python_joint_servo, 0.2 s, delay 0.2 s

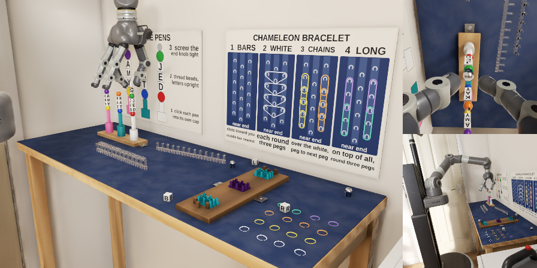R joints -58 53 -71 92 27 87 141, 628 129 204, 0 0 -100, -99 15 0, 21, tips 0 -23 176, 30 102 173, 0 20 178, -30 103 173. Torso joints 762. Base. Camera -156 -706 336, 78 57 -26, 59 -81 0
arm.servo_j([-1.008, 0.931, -1.243, 1.613, 0.467, 1.524, 2.453])
arm.gripper.move(0.021)
arm.move_thumb(0.000, -0.023, 0.176)
arm.move_index(0.030, 0.102, 0.173)
arm.move_middle(0.000, 0.020, 0.178)
arm.move_ring(-0.030, 0.103, 0.173)
torso.move(0.762)
base.move(0.000, 0.000, 0.000)

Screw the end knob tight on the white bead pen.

arm.servo_j([-0.906, 0.765, -1.011, 1.610, 0.303, 1.372, 1.734])
arm.move_thumb(0.000, -0.024, 0.176)
arm.move_index(0.030, 0.124, 0.158)
arm.move_middle(0.000, 0.021, 0.178)
arm.move_ring(-0.030, 0.124, 0.158)
